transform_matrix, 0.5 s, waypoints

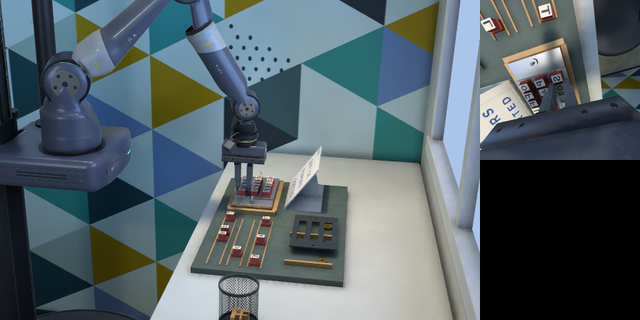R 473 131 62, -1 1 -100, -100 0 1, 16. Base. Camera 736 -1555 785, -15 92 -36, 99 17 2
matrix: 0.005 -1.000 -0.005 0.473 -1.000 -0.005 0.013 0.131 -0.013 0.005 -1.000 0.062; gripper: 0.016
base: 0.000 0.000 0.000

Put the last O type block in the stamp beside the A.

matrix: 0.005 -1.000 -0.005 0.473 -1.000 -0.005 0.013 0.131 -0.013 0.005 -1.000 0.061; gripper: 0.031
